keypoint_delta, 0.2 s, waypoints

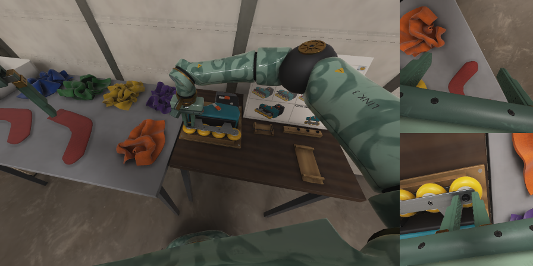R -44 437 386, 0 100 1, -99 0 14, 19. L -366 208 183, 0 100 0, -81 0 -59, 110. Base. Camera 1316, 0 80 61, 100 0 0

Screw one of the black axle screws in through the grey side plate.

R499501500482499502520500496 L500500500 B500500500
